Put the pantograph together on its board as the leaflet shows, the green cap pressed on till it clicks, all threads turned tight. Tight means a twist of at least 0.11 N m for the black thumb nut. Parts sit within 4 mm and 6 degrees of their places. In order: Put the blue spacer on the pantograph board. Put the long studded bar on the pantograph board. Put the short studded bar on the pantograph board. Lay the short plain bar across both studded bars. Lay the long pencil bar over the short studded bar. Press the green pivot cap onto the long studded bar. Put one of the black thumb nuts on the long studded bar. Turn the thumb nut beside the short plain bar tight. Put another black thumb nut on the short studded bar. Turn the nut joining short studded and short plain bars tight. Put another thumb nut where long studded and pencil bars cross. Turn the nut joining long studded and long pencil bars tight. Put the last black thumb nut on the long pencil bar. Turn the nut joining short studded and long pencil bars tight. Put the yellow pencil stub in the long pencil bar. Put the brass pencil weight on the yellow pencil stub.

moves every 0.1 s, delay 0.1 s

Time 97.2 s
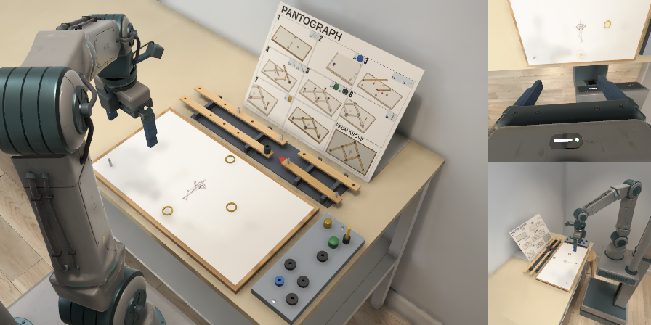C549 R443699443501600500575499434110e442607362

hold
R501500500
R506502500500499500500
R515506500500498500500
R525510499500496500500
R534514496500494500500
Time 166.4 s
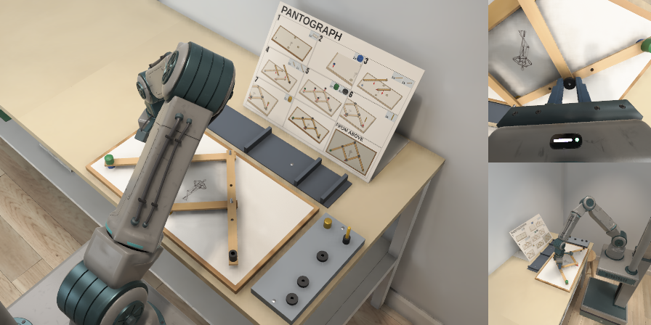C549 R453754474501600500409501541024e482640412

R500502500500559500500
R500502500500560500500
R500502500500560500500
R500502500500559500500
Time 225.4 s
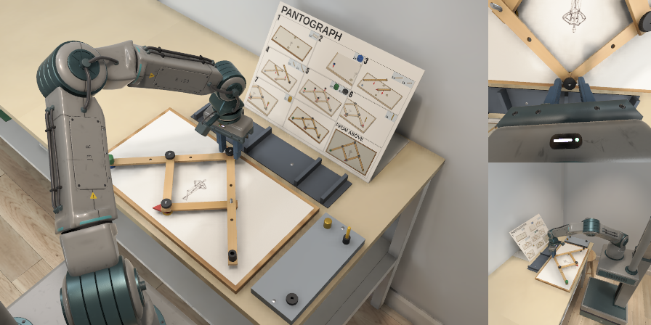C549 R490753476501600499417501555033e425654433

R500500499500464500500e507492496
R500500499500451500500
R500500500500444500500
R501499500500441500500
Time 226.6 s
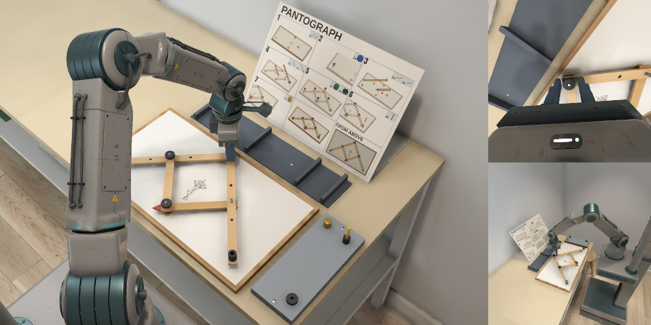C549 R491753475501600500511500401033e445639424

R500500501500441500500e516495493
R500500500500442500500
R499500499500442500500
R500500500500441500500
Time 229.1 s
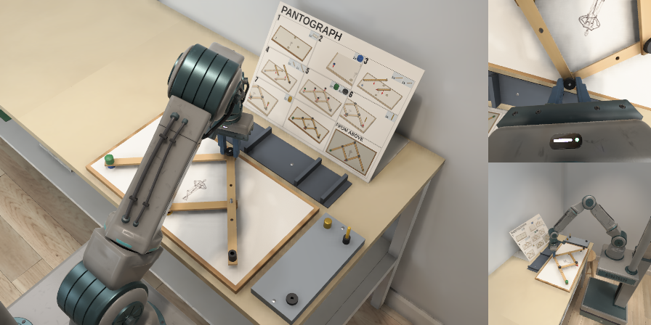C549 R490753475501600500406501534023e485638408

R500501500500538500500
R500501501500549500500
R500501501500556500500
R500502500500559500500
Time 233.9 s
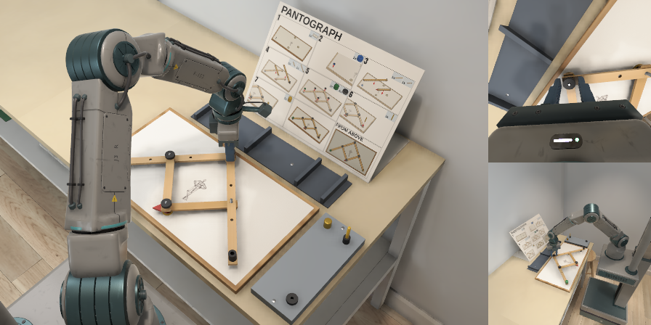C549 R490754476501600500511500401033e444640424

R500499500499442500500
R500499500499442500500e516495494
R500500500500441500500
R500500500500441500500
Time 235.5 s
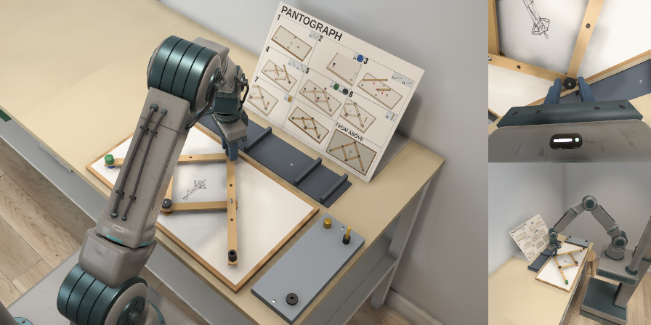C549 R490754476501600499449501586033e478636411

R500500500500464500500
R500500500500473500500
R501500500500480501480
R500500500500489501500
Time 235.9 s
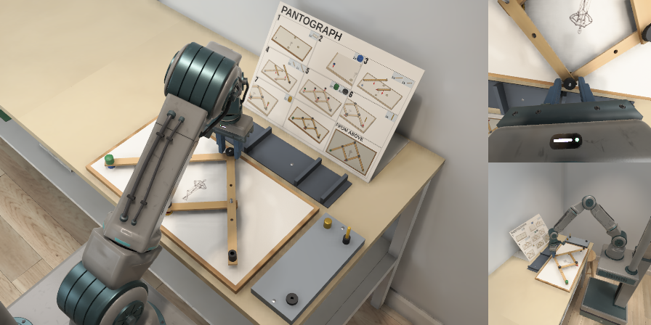C549 R490754475501600499410501543033e484638409

hold
hold
hold
hold
R500500500500519500500
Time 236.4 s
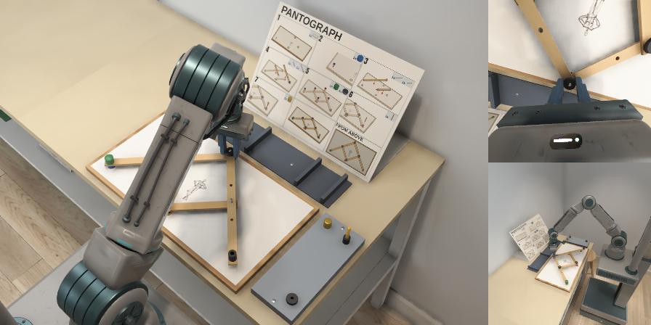C549 R490754475501600499406501534024e485638409

R500501500500538500500
R500501500500548500500
R500502500500553500500e479495509
R500502500500556500500
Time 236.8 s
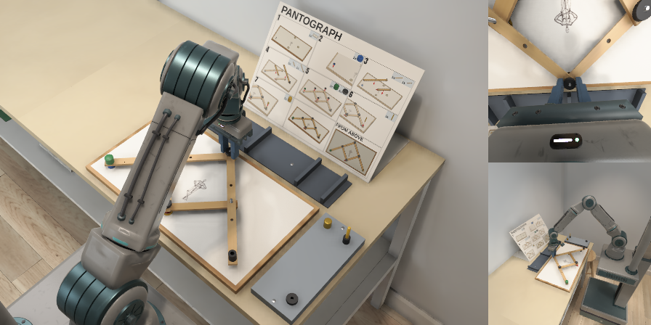C549 R490754475500600500431500573024e481637410

R501502500500557500500
R501502500499556500500
R501502500499556500500
R501502499499557500500
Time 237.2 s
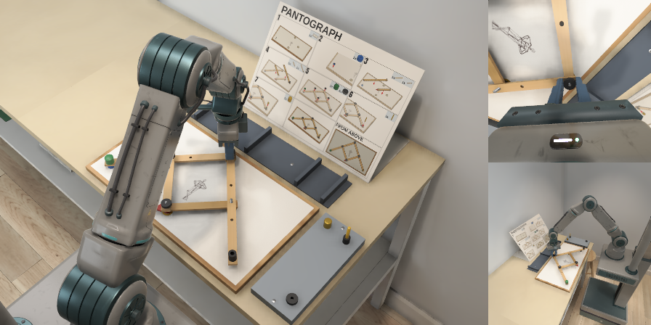C549 R490754476500600500509500600024e472635414

R501502499500557499500
R501502499500556500500
R501502499499556500500
R501502499499556500500e478504510
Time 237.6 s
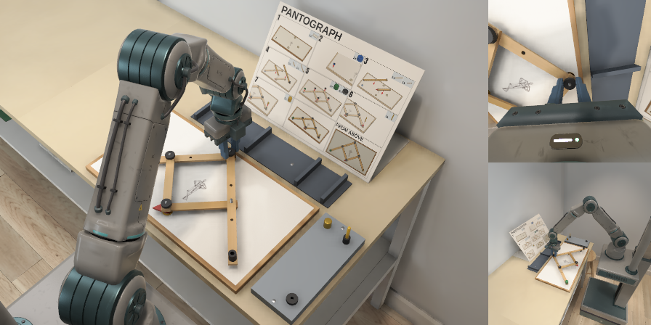C549 R490754476501600501581499559024e465635416

R501502499499556500500
R501502499500557500500
R501502499500557500500
R500502499500556500500
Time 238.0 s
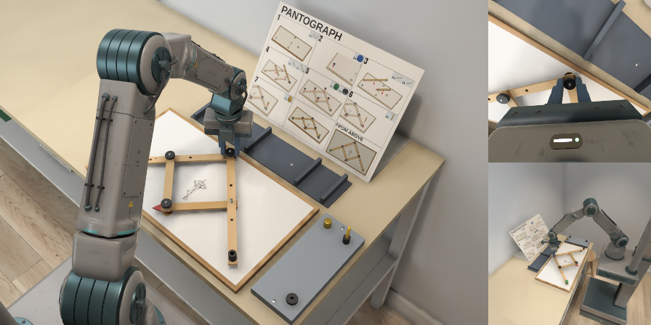C549 R490754476501600500597499477024e456636420

R500502499499556500500
R500502499499556500500
R500502499500556500500e479508510
R500502499500557500500
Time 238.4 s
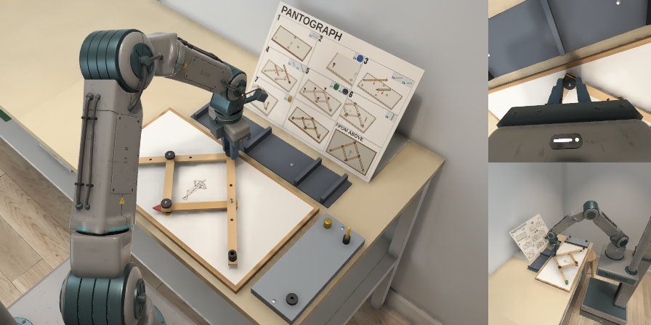C549 R491754476501600500547499412024e448638423

R500502499500557500500
R500502499500556500500
R500502499500556500500
R500502500500556500500
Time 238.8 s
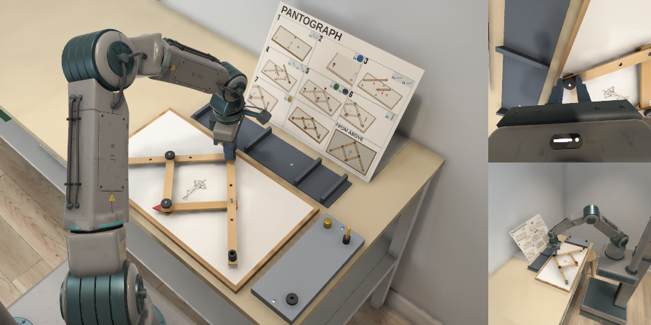C549 R491754475500600500464500407024e440642426

R500502500500555500500e479514509
R500502500500549499500
R500502500500542499500
R500502500500532500500
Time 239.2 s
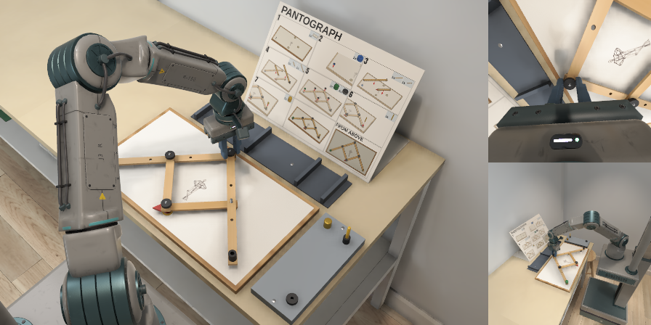C549 R490753475501600500408501461024e432647430

R500502500500523500500
R500502500500513500500
hold
hold
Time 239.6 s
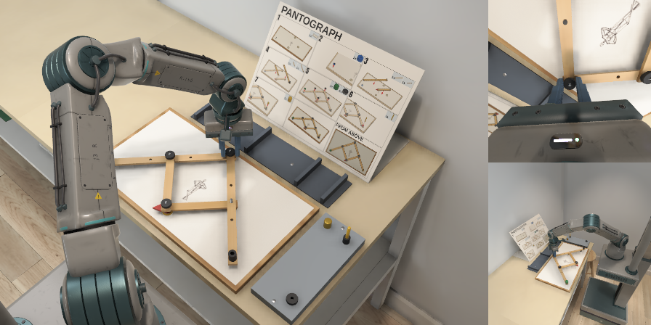C549 R490753475500600500400500496024e429649431

R500502500500500499510
hold
R500500499
R501491496500498501500
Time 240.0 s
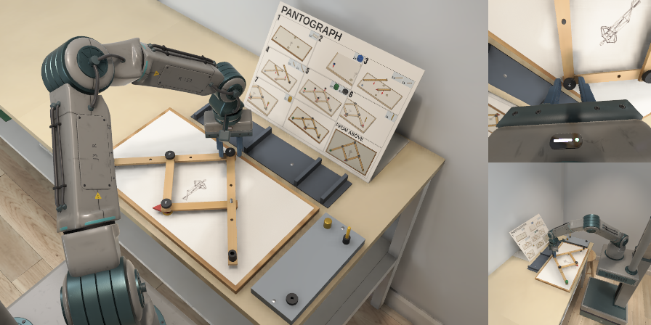C549 R490754476501600500400501497034e429650431

R503482491500494501500
R508482477500486500500
R512487462500477500500
R516493451500471500500
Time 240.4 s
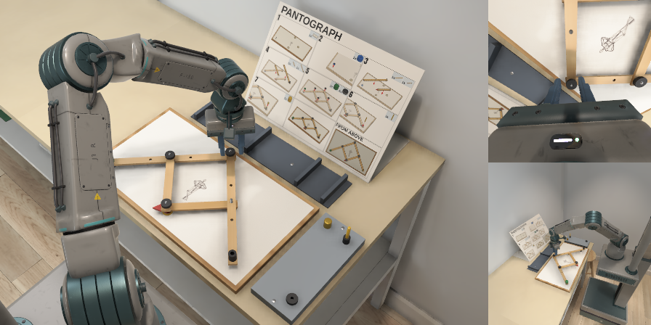C549 R492748471501600500401501486034e430644427

R518497445500468500500e520472475
R517499443500467500500
R518499444500467500503
R518499444499467500500
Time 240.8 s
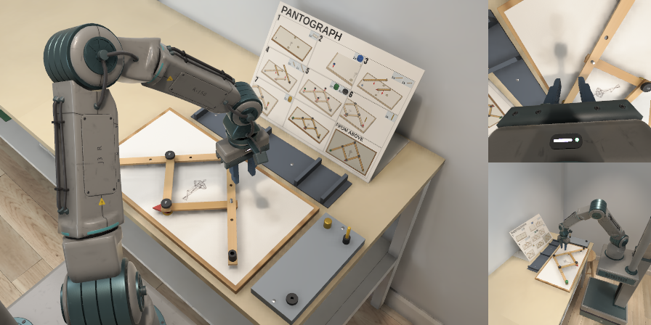C549 R499747448501600501418501443034e440631416

R518500444499467500500
R518500444500467500500
R519499443500467500500
R518499444499466500500
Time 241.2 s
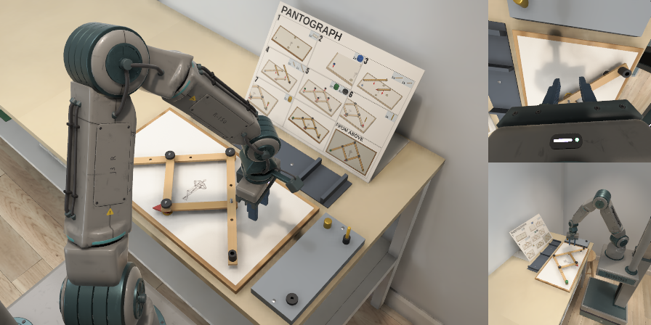C549 R507747423500600501455501411037e453622403

R518500444499466500500
R518500444499467500500
R518500444499467500503
R517503448500469500500
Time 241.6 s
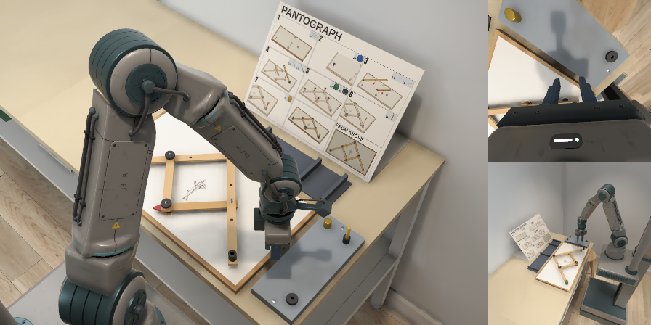C549 R516746399500600500504500400037e464617389

R515506455500473500500
R510509468499481500500
R505511482499489500500
R502507493
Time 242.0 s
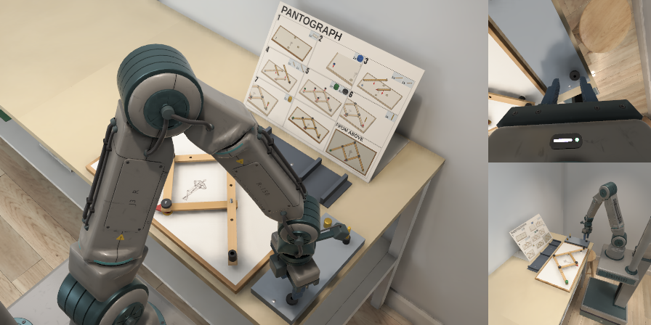C549 R522749379499600500542500409040e474617380

R501502498500499499500
R500500500
hold
R500502500
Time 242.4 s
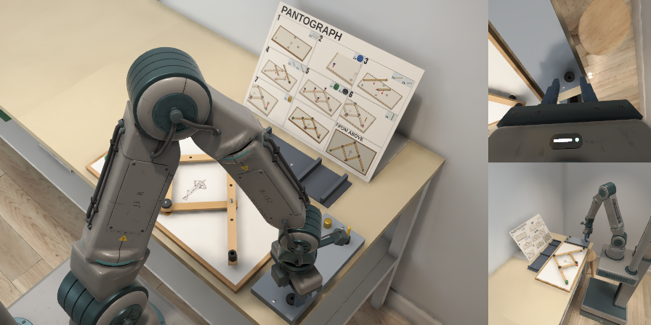C549 R522751378500600500546500411040e476617379

R500508500
R500513500
R500514500
R499512500
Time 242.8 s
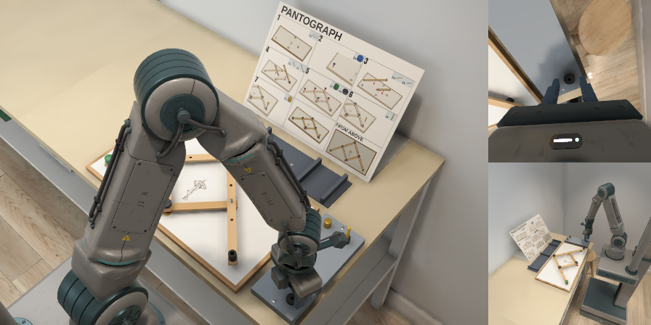C549 R523754378500600500546500411040e479619380

R499508500
R500505500
hold
hold
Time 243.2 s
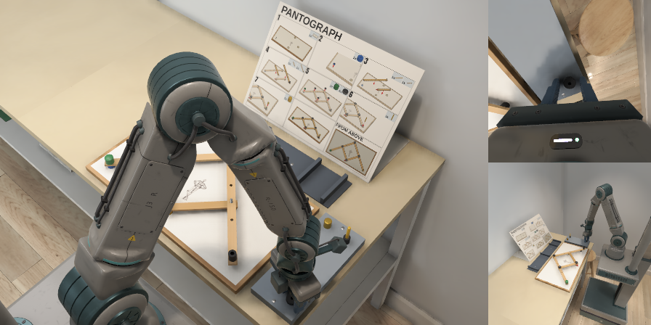C549 R522758378500600500546500411040e482621381

hold
R500500500500499500473
hold
hold
hold
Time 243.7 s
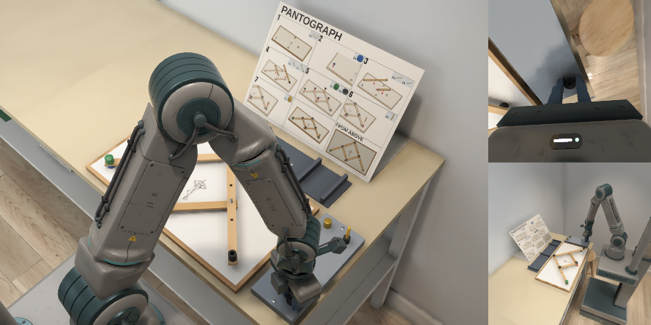C549 R522758378500600500547500411023e482621381

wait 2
R500487500e487494502
R500474502500498500500
R496471508500487500500
R492477514500473500500
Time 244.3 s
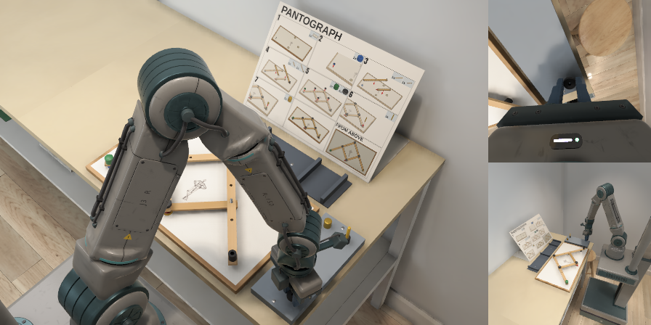C549 R522752378500600500548500412023e477618381

R489484522500460500500
R486490528500451500500
R485496531500446500500
R484499531500445500500
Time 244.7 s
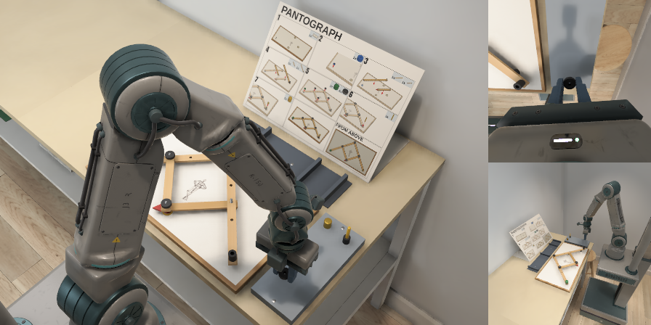C549 R518745387500600500587500451023e469614376

R484499530500446500500
R485499530500446501500
R485500530500446501500
R485501531501446500500
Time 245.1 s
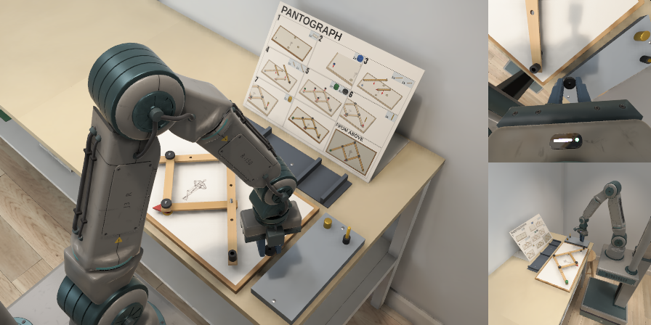C549 R511744400500600499595500532023e467613376

R484500531501446500500
R484500530500446500500e500502508
R485500530500446500500e501503509
R484500531501446501500e503503507
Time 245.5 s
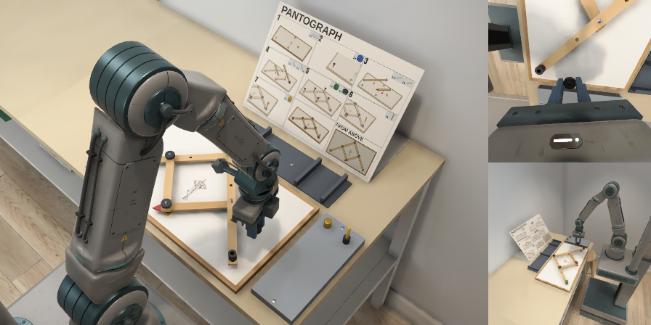C549 R504744413500600499541501591023e467614379

R484500530501446501500
R485501530501446500500
R485502530500446500500
R485503529500448500500
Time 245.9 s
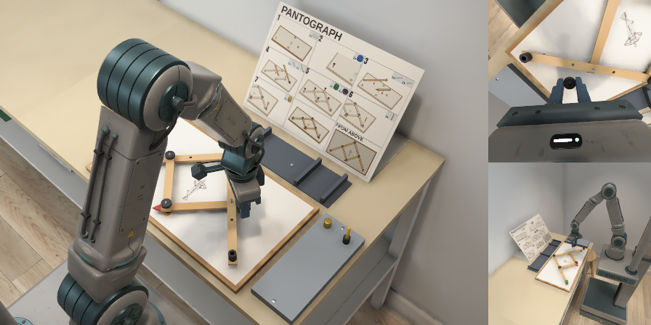C549 R497745427500600499461501592023e469616382

R488506523501459500500
R492508516501471500500e517508505
R496506509501485500500e514506501
R499502503500495500500
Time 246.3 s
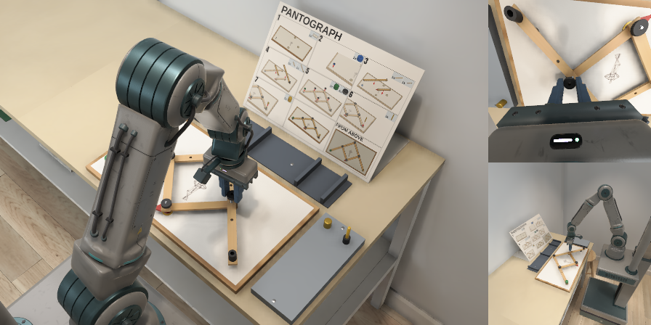C549 R492747437501600499414501551023e474619386

hold
hold
hold
R500502499
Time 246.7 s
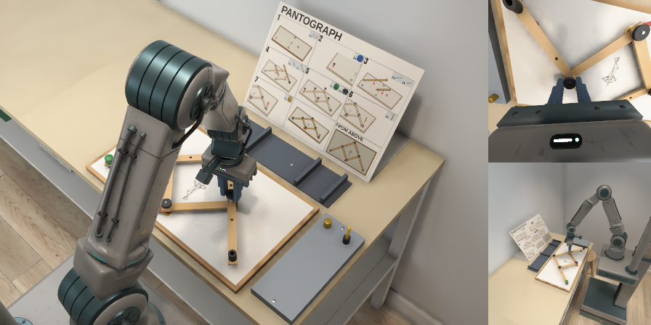C549 R491748438501600499412501547023e476620386

R499505500
R499506500
R500505500e507503501
R500505500
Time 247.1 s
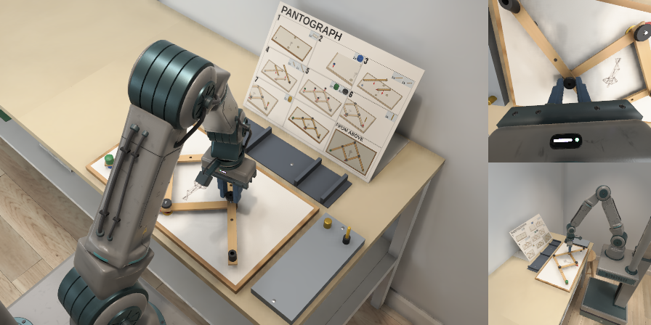C549 R491750438501600499412501547023e476620387

R500506500
R499506500
R500506500
R500506500e508504500
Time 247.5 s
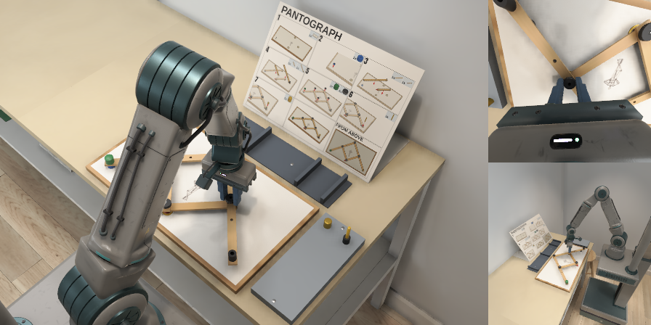C549 R491752438501600499412501547023e479622388

R500505500
R500503499
R500500500
hold
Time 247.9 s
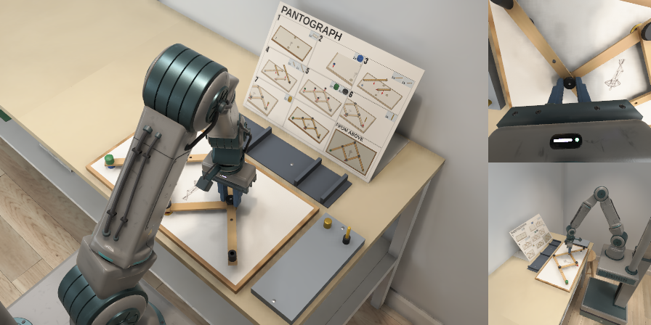C549 R491753438501600500412501547023e481623388

hold
hold
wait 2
R500500499500518500500
R500500499500538500500
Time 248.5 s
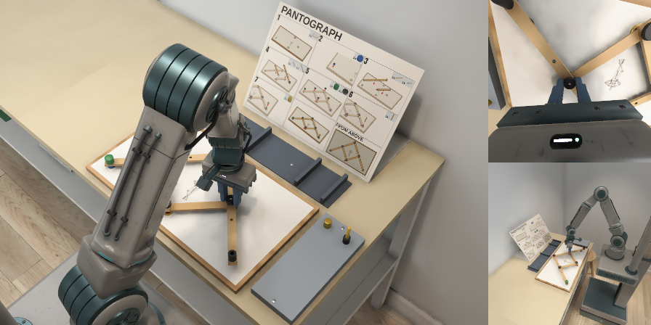C549 R491753438501600499413501550023e481623388

R500501500500550500500
R500501500500555500500
R500501500500558500500
R500501500500559500500
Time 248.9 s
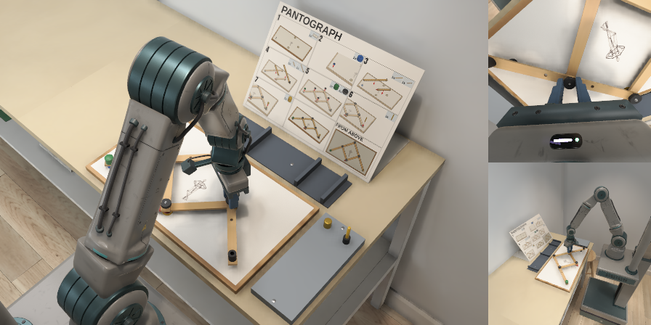C549 R491753438501600500472500596023e475622391

R500501500500559500500
R500501500500559500500e482500512
R501501500499559500500
R501501500499559500500
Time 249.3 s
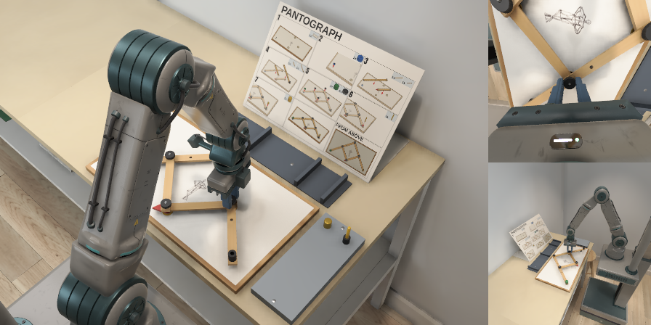C549 R491753438500600500558500582023e468621395

R501501500500559500500
R501501500500559499500
R501501500500559500500
R501501500500559500500
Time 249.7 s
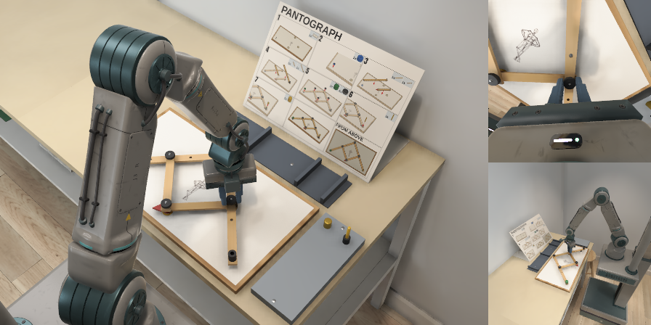C549 R491753438500600500600500506023e462621399

R500501499500559499500e481503512
R500501499500559499500
R500501499500559500500
R500501499500559500500
